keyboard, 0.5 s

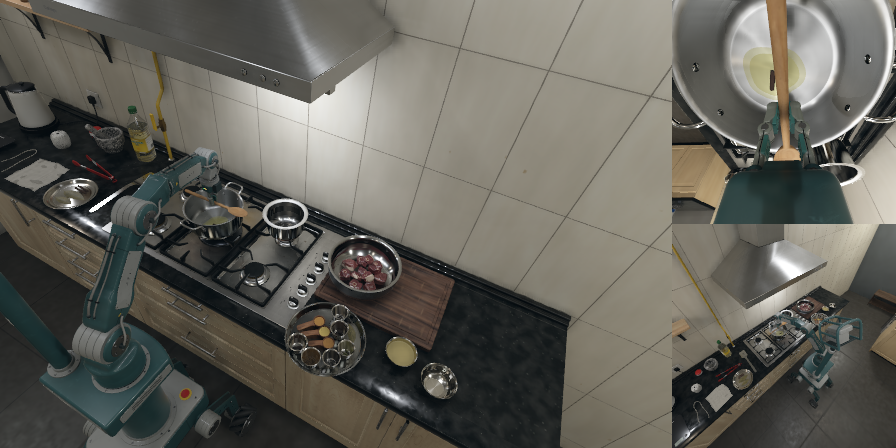R -396 996 1121, 0 100 0, 44 0 90, 10. Base. Camera 2038, 6 69 72, 100 -9 0

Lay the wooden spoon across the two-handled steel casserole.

> a3 f13 w1 x10
